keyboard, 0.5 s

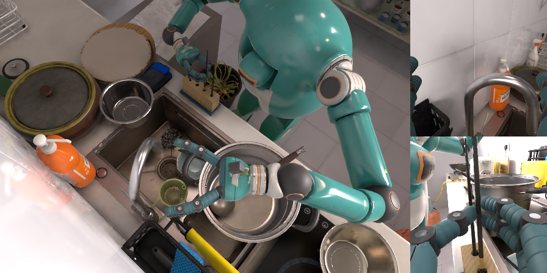R 30 845 635, 55 -6 -83, -83 0 -55, 1, tips 0 -9 145, 12 9 147, -12 9 147. L -36 577 180, -100 7 6, 6 3 100, 126, tips 0 75 145, 12 -74 147, -12 -74 147. Base. Camera 1228, 3 91 42, 100 -4 0

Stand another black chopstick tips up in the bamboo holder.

R> f4 x1
